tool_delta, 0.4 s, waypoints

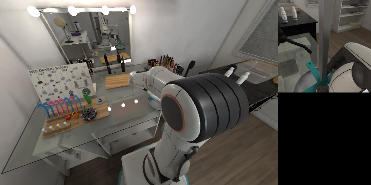R 170 528 533, 22 85 48, 91 -1 -41, 13, tips 22 44 176, 21 92 178, 10 64 89, -14 61 79, -31 59 72. Base. Camera 632, 0 69 72, 100 0 0

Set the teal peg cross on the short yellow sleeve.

R501498501501500500504t500497500i500503500m500500500r500500500l501499500 B500500500
